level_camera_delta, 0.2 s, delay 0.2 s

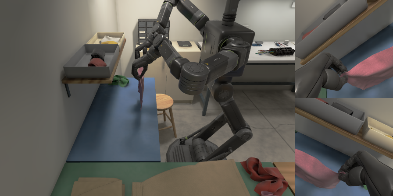R -44 451 1107, -5 96 -28, -100 -5 0, 0, tips 15 40 125, 22 52 126, 5 49 126, -13 47 121, -28 49 109. L -43 452 907, -6 100 5, 100 6 0, 0, tips 14 -43 122, 22 -54 125, 4 -54 125, -13 -50 121, -28 -52 109. Base. Camera 1538, 0 55 84, 100 0 0

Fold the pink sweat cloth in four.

R500500499t502518493i499490496m500495498r500500500l500500500 L500500500500500500500t501492497i499507498m500501499l500500500 B500500500
